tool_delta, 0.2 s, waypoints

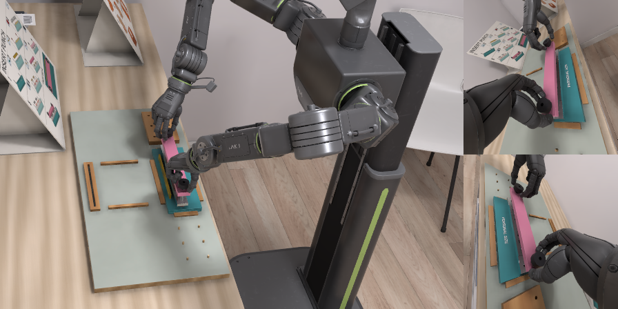R -20 1108 1457, 1 100 1, -52 1 -86, 33, tips 12 16 104, 20 62 105, 6 62 105, -8 34 55, -18 32 50. L 32 1108 1256, 0 100 -1, 71 -1 -71, 34, tips 13 -16 104, 20 -62 105, 5 -62 105, -8 -34 56, -18 -33 50. Base. Camera 1208, 8 62 78, 99 -14 0

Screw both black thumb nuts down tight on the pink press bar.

R500502498499500473499t500500500i500499500m500500500r500500499l500500500 L500501499501501473501t500501499i500501500m500500500r500500500l501500500 B500500500
